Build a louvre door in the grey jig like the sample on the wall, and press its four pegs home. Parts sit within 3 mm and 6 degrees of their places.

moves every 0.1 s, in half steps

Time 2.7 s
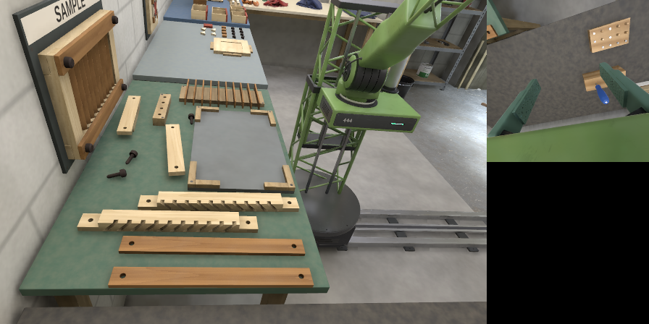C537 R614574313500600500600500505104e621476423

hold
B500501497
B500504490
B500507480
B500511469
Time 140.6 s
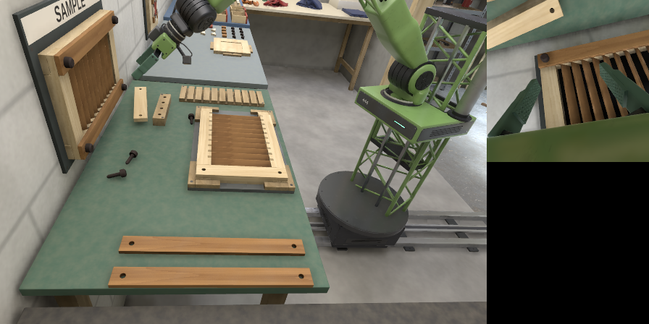C537 R425592482431571490515500401104e561482519

hold
hold
hold
hold
R506500511495510496460
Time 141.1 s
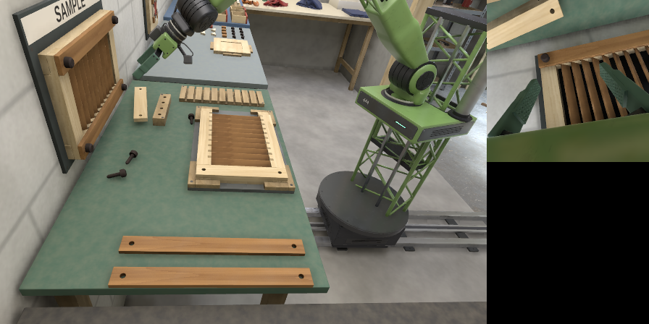C537 R427592482431571490515500401104e561482519

R513500522491520490460
R519498533486530486460
R525498540483538483467
R527498545480544479500
R527500547479548477500
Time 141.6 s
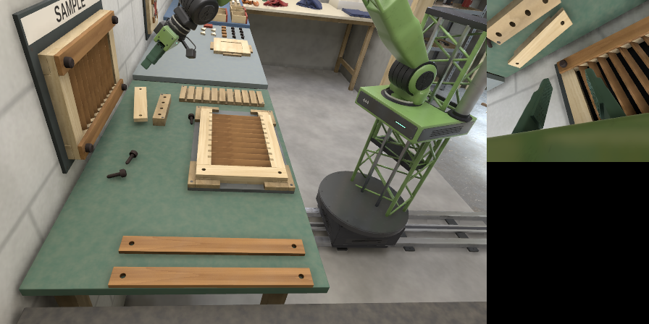C537 R432592491439579499484486402057e563479521

R518512548479548477500
R510522547479546477500
R498532544479546477500
R488540542479548477500
R473556541479548477500
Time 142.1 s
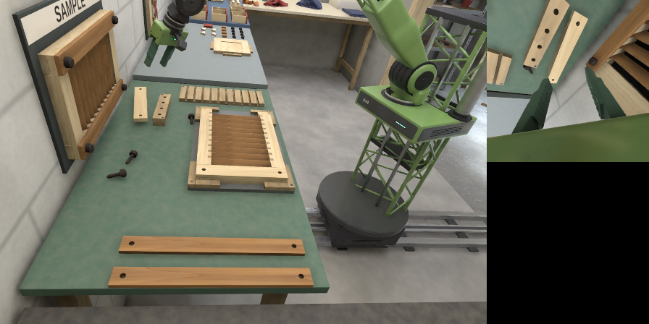C537 R433598504459591505440476424057e557484526

R463568539478546479500
R455576538480546479500
R449578536480546479500
R449578531480544479500
R454572529481538482500
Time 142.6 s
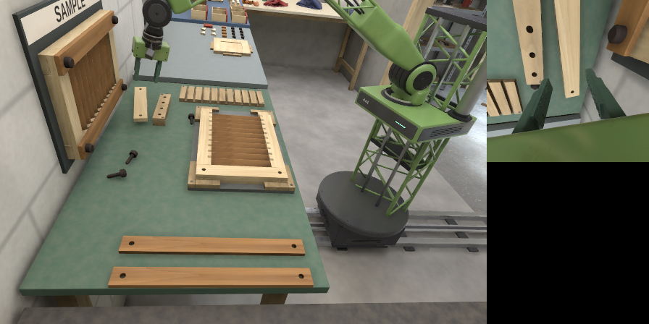C537 R421618514479598500410481462057e538508532

R469560520489526489500
R485548511496514494500
R497524501
hold
R500498500499500502500
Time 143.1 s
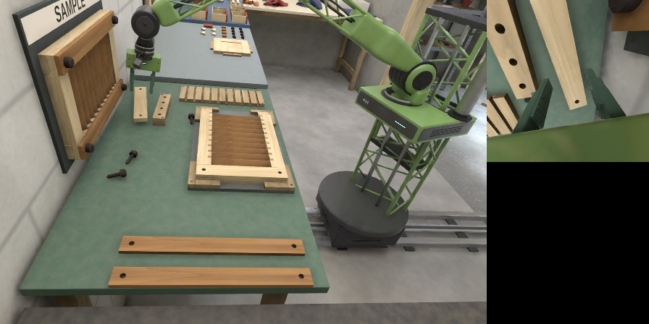C537 R417628516485599497404485475057e531519535

hold
hold
R500500500
hold
hold
R502500501
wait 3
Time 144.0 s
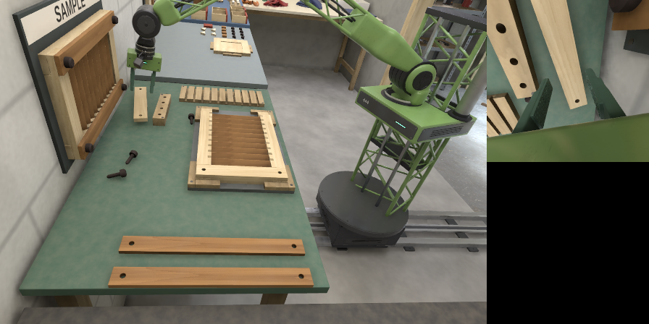C537 R417628517484599496404484475057e532519535

R498514499
R496530499
R494542498
R494540498
R494534498
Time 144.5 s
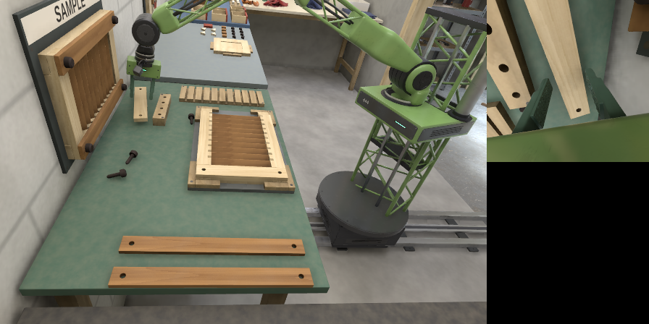C537 R416636516485599496404484475057e529523535

R494528498
hold
hold
R502500501498500499460
R500502500498500499460
